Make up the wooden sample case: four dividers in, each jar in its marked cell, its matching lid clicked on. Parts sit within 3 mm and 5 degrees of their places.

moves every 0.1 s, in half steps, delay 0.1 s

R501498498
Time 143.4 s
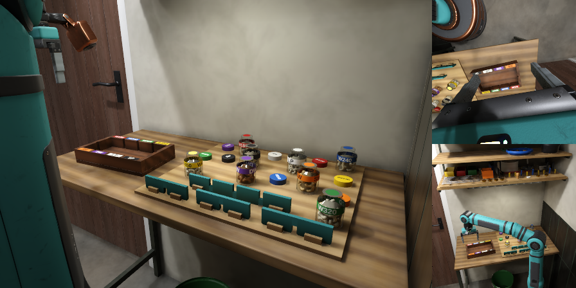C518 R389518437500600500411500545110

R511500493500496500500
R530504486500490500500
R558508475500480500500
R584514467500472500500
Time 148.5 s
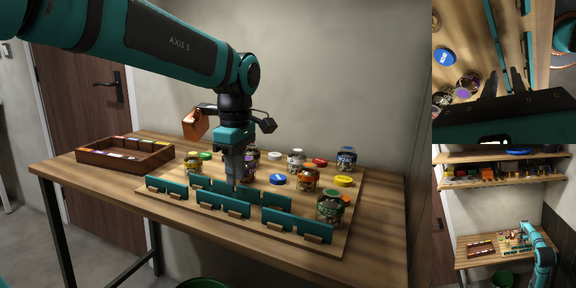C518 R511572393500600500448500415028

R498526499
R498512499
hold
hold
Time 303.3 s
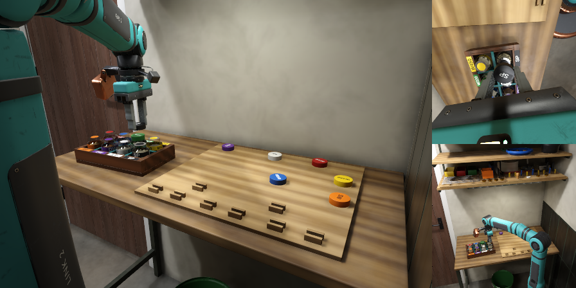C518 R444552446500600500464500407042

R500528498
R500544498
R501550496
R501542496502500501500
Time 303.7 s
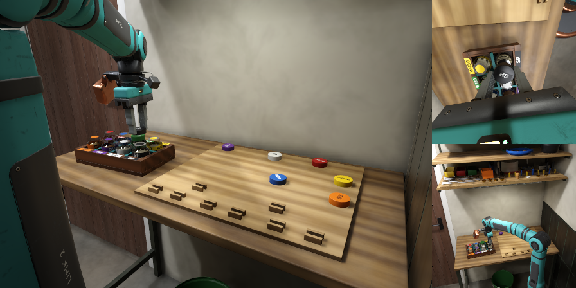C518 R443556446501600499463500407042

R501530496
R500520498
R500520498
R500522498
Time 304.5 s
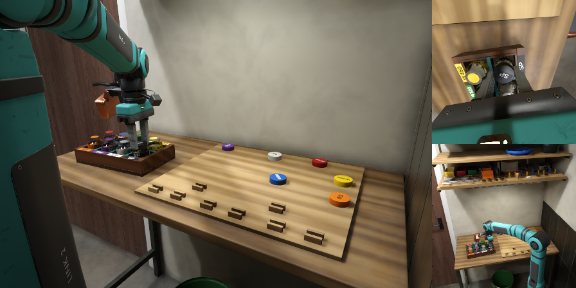C518 R443566446500600501463501407042

hold
R501504498
R501492498
R501486498
R501482496
R499486496
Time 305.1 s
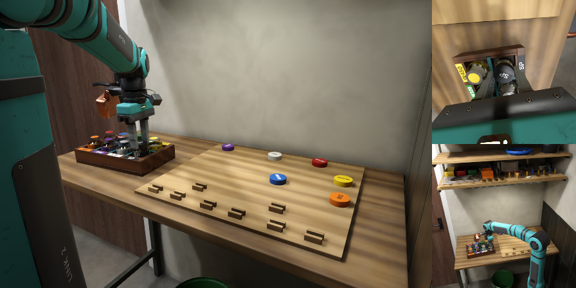C518 R444566446500600500463500407042

hold
hold
hold
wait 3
R500504498
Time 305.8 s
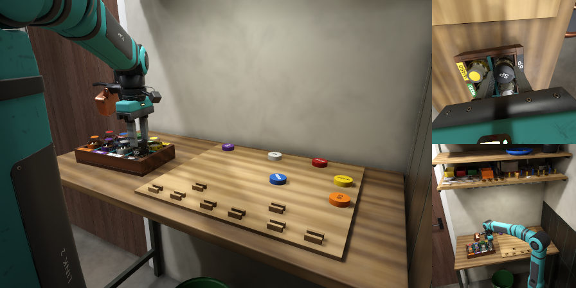C518 R443564446500600500463500407042

R500510498
R500512498
R501506498500500500513
hold
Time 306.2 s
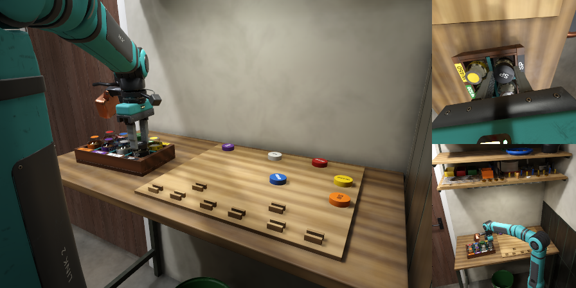C518 R443566446500600500463500407042

R501500498
hold
hold
R500498498
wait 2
R501480498
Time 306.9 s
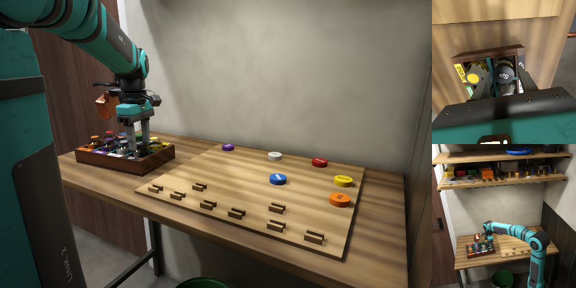C518 R443567446500600500463500407055

R506462500
R525448510
R549448523
R577462536
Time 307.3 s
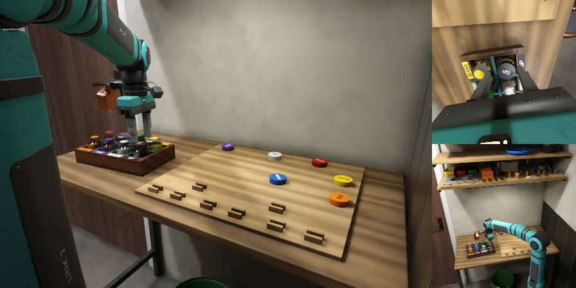C518 R446560447500600500463500407055

R594478545
R605492550
R607496550
R607498550
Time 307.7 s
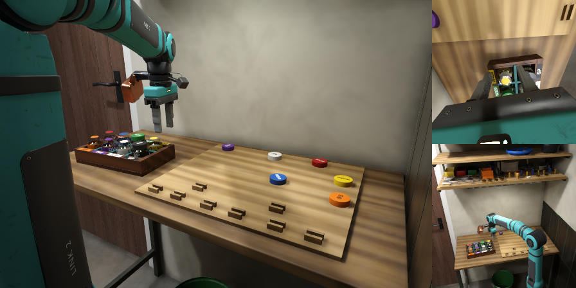C518 R463556456499600500463500407055

R605498550
R606500552
R606502552
R605506550
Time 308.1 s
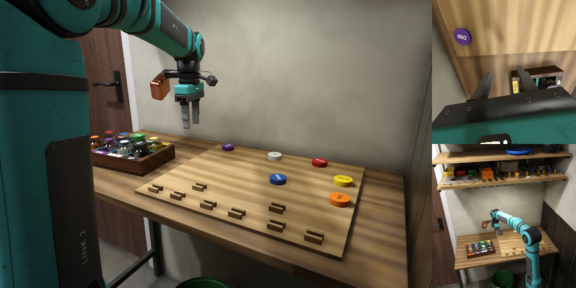C518 R483557466499600500463500407055

R605512550
R600528547
R591542543
R567554531
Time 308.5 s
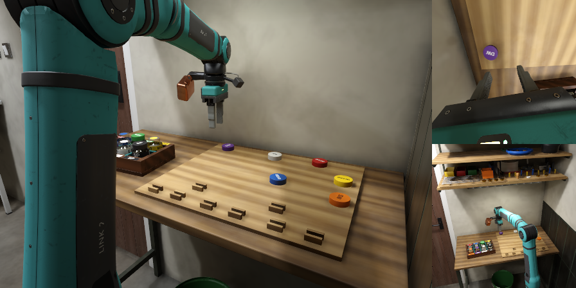C518 R502560475499600500463500407055

R544556520
R520548507
R507532502
R500516498
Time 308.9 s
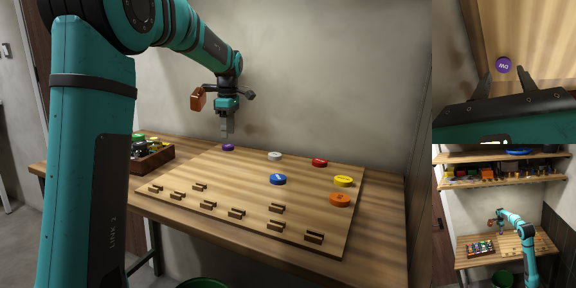C518 R510570479500600500463500407055

hold
hold
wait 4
R500510500
R500522500
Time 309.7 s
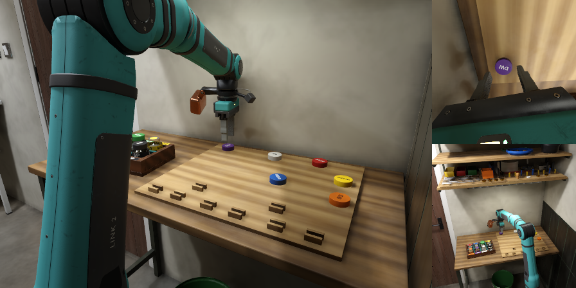C518 R510572479500600500463500407055

R500536500
R500538500
R500532498
R500522498
